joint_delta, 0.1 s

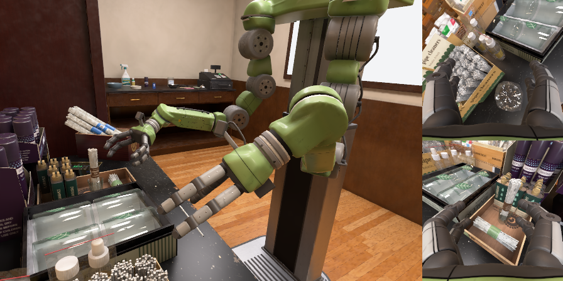R joints 16 -15 39 75 75 -68 39, 628 -167 137, 77 52 -37, 59 -80 10, 93, tips 18 -56 146, 18 53 147, -18 53 147, -18 -52 147. L joints 29 10 14 103 71 -109 53, 609 316 209, 72 -28 -64, -64 -64 -43, 126, tips 18 74 147, 18 -74 147, -18 -74 147, -18 74 147. Torso joints 694. Camera 760 623 441, -49 -82 -31, -86 50 5

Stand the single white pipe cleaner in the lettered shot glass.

R444455573541397387611483t500508500i500488495m500488496r500513494 L499501500499499501500500
